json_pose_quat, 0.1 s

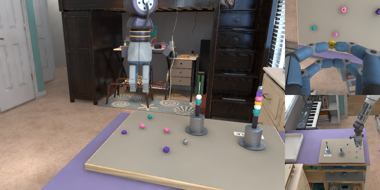R 775 77 135, 0 0 -100, -28 -96 0, 10, tips 18 -14 132, 18 12 131, -18 6 129, -18 -6 129. Base. Camera 631 -570 334, 22 93 -30, 97 -23 0
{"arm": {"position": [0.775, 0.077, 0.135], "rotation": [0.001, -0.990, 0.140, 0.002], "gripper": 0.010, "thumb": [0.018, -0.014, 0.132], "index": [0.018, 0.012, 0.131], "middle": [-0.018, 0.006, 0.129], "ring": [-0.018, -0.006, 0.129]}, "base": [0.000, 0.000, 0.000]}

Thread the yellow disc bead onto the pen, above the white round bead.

{"arm": {"position": [0.817, 0.056, 0.159], "rotation": [0.000, -0.994, 0.105, 0.003], "gripper": 0.000, "thumb": [0.018, -0.007, 0.128], "index": [0.018, 0.001, 0.126], "middle": [-0.018, 0.000, 0.126], "ring": [-0.018, 0.000, 0.126]}}
